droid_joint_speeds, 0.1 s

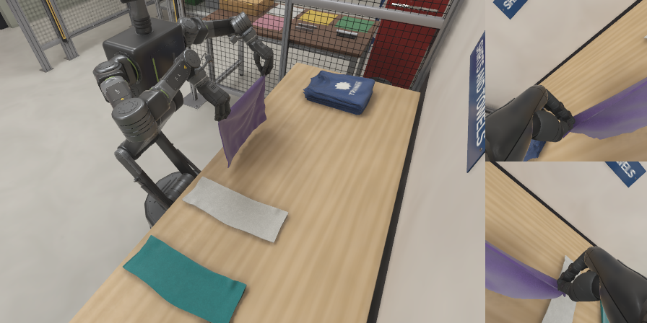R joints 97 36 -83 135 61 -100 96, 375 -84 1096, 7 0 -100, 100 -2 7, 0, tips 16 42 125, 21 48 125, 8 51 125, -12 47 121, -27 49 109. L joints 56 70 -36 138 62 -90 56, 382 269 1097, 7 0 -100, -100 2 -7, 0, tips 14 -43 124, 21 -48 125, 4 -55 128, -12 -47 121, -27 -49 110. Torso joints 344. Base. Camera 852 -833 1761, -32 62 -72, 89 46 0

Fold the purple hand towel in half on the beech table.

[-0.22, 0.09, -0.14, -0.30, -0.21, 0.28, -0.29, 1.00, 0.000, 0.000, 0.000, 0.000, 0.000, 0.000, 0.000, 0.000, 0.000, 0.000, 0.000, 0.000, 0.000, 0.000, 0.000, -0.05, -0.33, -0.25, -0.36, -0.28, -0.01, -0.16, 1.00, 0.000, 0.000, 0.000, 0.000, 0.000, 0.000, 0.000, 0.000, 0.000, 0.000, 0.000, 0.000, 0.000, 0.000, 0.000, 0.000, 0.000, 0.000, 0.00]
